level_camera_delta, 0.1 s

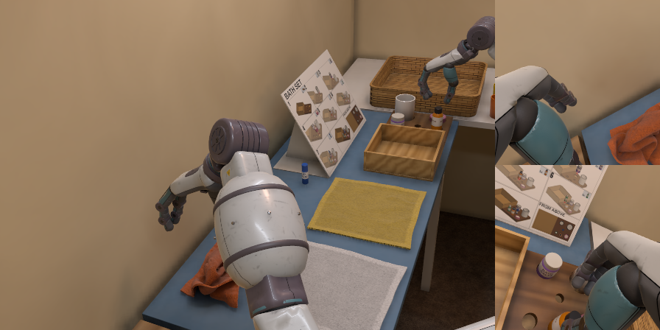R 566 742 1631, 0 100 0, -72 0 69, 48, tips 22 24 153, 30 92 154, 6 92 155. L -149 659 893, 0 100 0, 92 0 -40, 119, tips 22 14 152, 30 -130 154, 6 -130 154. Camera 1693, -4 50 86, 100 8 0

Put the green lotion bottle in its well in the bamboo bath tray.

R467488463500496500499t500500500i500499500m500500500 L500500500
